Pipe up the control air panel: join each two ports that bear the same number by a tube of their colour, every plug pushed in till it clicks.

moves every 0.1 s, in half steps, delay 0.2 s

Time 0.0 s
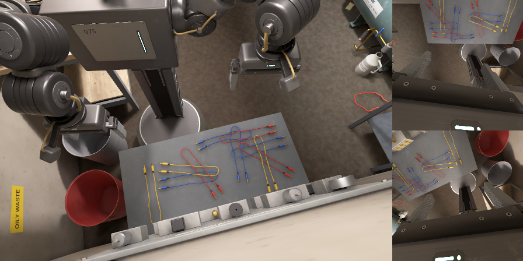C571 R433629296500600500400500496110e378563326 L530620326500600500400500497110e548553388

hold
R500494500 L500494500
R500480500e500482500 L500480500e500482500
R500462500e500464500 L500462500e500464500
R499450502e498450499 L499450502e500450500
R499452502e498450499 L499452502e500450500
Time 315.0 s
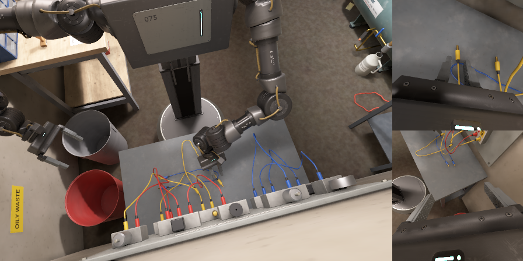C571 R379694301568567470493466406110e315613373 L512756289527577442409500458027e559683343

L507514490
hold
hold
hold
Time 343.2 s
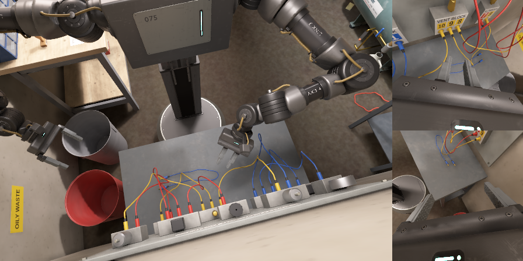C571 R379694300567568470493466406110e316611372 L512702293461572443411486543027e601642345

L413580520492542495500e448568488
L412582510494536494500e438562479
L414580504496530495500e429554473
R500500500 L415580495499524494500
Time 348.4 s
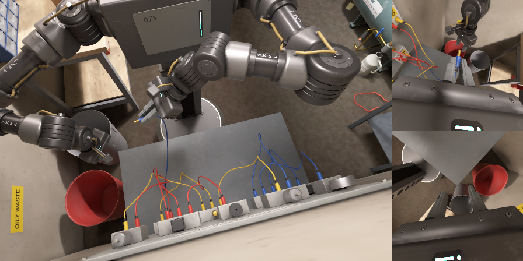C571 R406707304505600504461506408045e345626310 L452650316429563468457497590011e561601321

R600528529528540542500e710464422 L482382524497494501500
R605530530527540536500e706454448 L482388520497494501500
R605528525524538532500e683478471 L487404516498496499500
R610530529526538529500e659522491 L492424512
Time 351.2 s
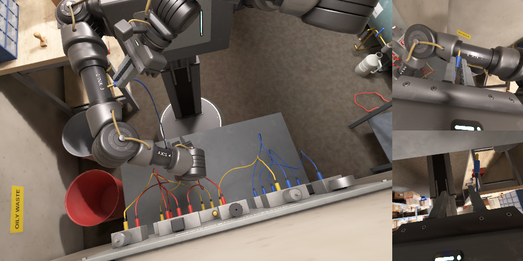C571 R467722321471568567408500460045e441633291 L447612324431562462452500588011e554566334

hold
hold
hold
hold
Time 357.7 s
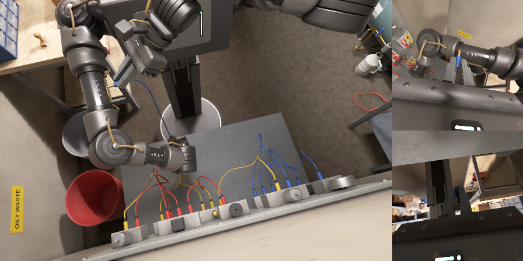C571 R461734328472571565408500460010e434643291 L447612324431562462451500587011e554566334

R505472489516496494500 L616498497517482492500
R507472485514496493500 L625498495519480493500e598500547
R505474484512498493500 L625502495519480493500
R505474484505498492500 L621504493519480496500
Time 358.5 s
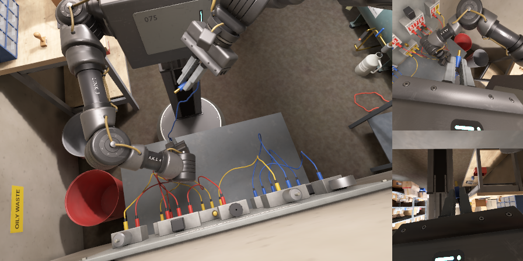C571 R462725323476565572411514458010e435637290 L488612321444574463433486573011e586569348

R508486477470502483500 L597528475512486510500
R511484476465502480500 L583534475511486509500
R512482474465500480500 L570540474508484510500e555554540
R515474474465498480500 L559548472508482510500
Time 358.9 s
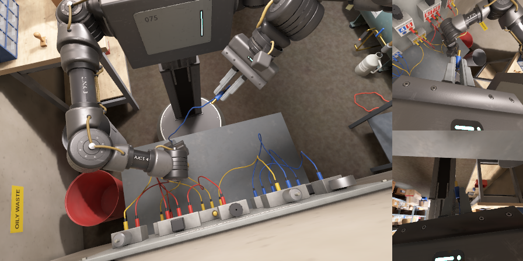C571 R464722318484578560412516455010e426631287 L509617316443574465428475564011e604581357

R516468472465496480500 L556556469506480509500
R519462471468494479500 L551562469505478508500
R520460470468492479500 L545568467503476507500
R520456470471488479500 L536574466501474506500
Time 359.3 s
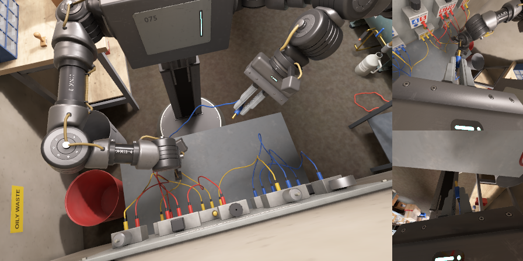C571 R467717313495591540415517450010e417624285 L520626311443573462422467554011e613591363

R521450468471486479500 L529578466502472504500
R522444466474486478500e477446502 L523584465502470504500
R523444465475486476500 L520586465501470503500
R523444465475484476500 L518588464501468503500
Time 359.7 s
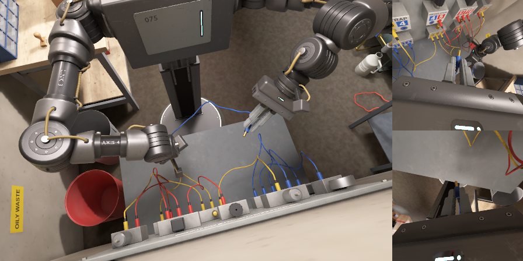C571 R471708307505598521422517440010e412615285 L527641304447571454416463539011e617602364

R525446466475484476500 L518588464501468503500
R525448466475486476500 L518582464499468504500e495546485
R523452468474488474500 L520580465501468506500
R524456470475490472500 L519574467500468507500
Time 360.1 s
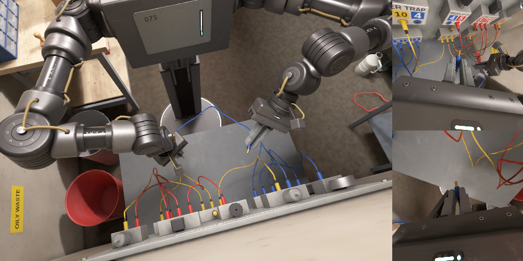C571 R475698300519598506431518430010e407607286 L531657297456571444410461521011e617612361

R523462472474492474500 L519568467501468510500
R522472474472496473500 L521562468500468512500
R522480476470498473500e468510501 L523554468498468513500
R523488479470500473500 L525546469498470513500
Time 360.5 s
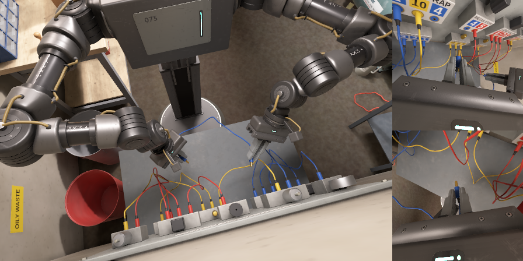C571 R479690295535593491438516423010e400604287 L534671290465569436410456502011e616621359

R520490480470500473500 L526538464497470515500
R515494484475502476500 L526532460497474515500
R511494486479502481500 L523524458497480512500
R507498493488502490500 L515514469498488506500
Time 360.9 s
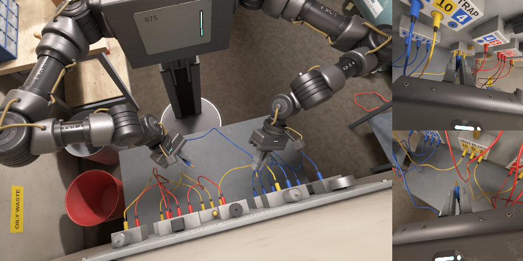C571 R483688291549584476441512420010e395608287 L538679285471566430415449486011e615630359

hold
hold
hold
hold
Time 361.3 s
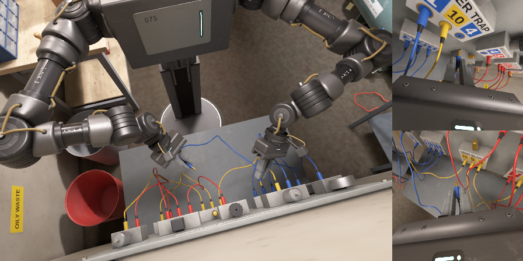C571 R485687289556576467441509420010e392613287 L542683278475564427420444479011e615635360

hold
hold
L515496488
L526494479
L527494472498502499500
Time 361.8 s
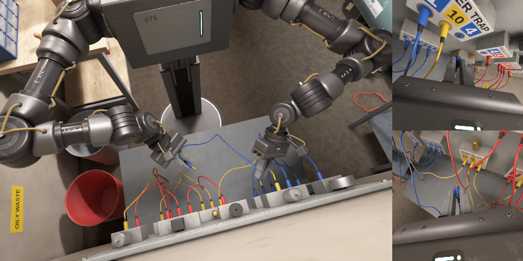C571 R485687289555576467441509420010e392613287 L541683279475564427420444479011e615635360

L516498472
L507500478
R498500499 L502498482
L503498485500498500500
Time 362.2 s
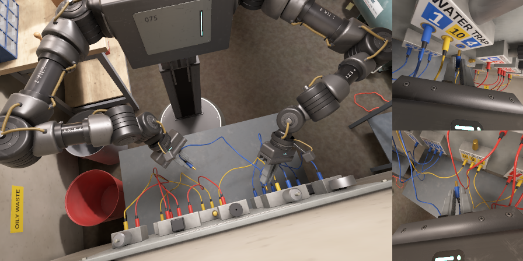C571 R485687289555576467441509420010e392613287 L546682274475563427419444480011e616635361

L503498485
L506500480497498501500
L509500472e497496493
L511500464496496499500e494500491
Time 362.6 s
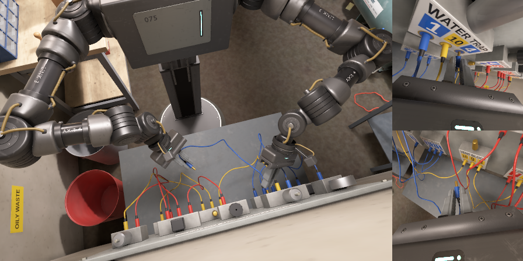C571 R485687289555576467441509420010e392613287 L546682272475564427419445479011e615635359

L512500463496494499500e492502490
L516500458494492498500e492506490
L516500453
L515500450
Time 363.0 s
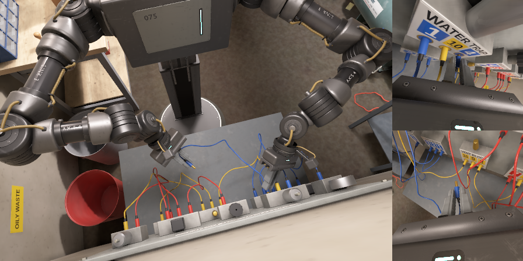C571 R485686290556576467441508420010e392613287 L546682270474564427419444480011e614634359

L517500449491492499500
hold
hold
L513500461
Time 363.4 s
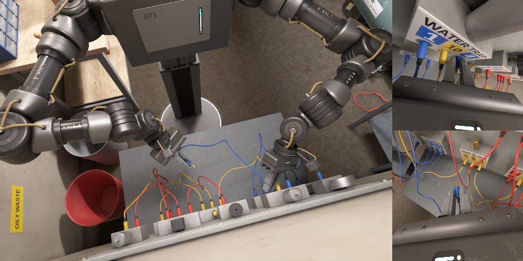C571 R484686291556576467441508420010e392613287 L547682268475564427419445479011e613634358

L512500463
L508500477496496499500
L504500491500498500500
L500500500500500500500
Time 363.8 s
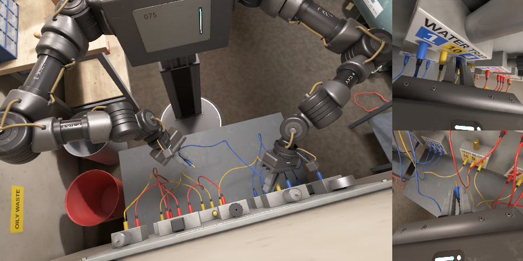C571 R484686291556576467441508420010e392613287 L547682268475563426419444480011e614635358

L497500508502502501500
hold
L496500507
hold
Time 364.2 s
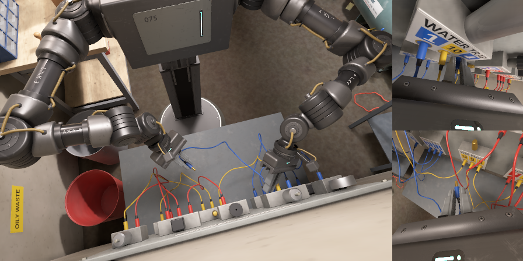C571 R485687288555577467441509420010e392613286 L547682268475563427419444479011e614634358

hold
hold
hold
L497500508500500500510
